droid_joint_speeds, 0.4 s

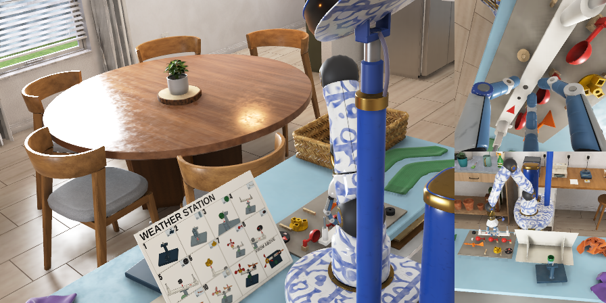R joints 37 27 -12 129 13 25 -61, 296 -261 61, 0 0 -100, 100 1 0, 30, tips 0 -29 147, 20 12 145, -14 12 147. Torso joints 584. Base. Camera -583 975 1048, 67 -60 -43, -70 -71 -10

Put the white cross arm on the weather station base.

[-0.20, -0.64, -0.20, -0.17, -0.34, 0.79, 0.26, 0.90, 0.000, 0.000, 0.000, 0.000, 0.000, 0.000, 0.000, 0.000, 0.000, 0.000, 0.000, 0.000, 0.000]
